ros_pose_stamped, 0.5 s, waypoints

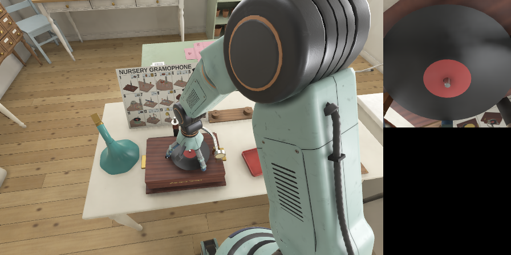R 382 157 118, -1 0 -100, 88 48 -1, 142, tips 0 -85 144, 76 43 144, -74 43 144. Base. Head -8 54. Camera 43 200 759, 58 -8 -81, -14 -99 0
pose: {position: {x: 0.3818, y: 0.1571, z: 0.1185}, orientation: {x: -0.512, y: -0.859, z: 0.002, w: 0.002}}
gripper: {position: 0.1421}
thumb: {thumb_x: 0.0000, thumb_y: -0.0847, thumb_z: 0.1444}
index: {index_x: 0.0757, index_y: 0.0434, index_z: 0.1437}
middle: {middle_x: -0.0742, middle_y: 0.0430, middle_z: 0.1444}
base: {forward: 0.0000, left: 0.0000, turn_left: 0.000}
head: {pan: -0.142, tilt: 0.943}

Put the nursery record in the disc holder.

pose: {position: {x: 0.3818, y: 0.1571, z: 0.1186}, orientation: {x: -0.516, y: -0.856, z: 0.001, w: 0.001}}
gripper: {position: 0.1354}
thumb: {thumb_x: 0.0000, thumb_y: -0.0714, thumb_z: 0.1479}
index: {index_x: 0.0526, index_y: 0.0301, index_z: 0.1512}
middle: {middle_x: -0.0516, middle_y: 0.0295, middle_z: 0.1509}
base: {forward: 0.0005, left: -0.0001, turn_left: 0.000}
head: {pan: -0.144, tilt: 0.943}
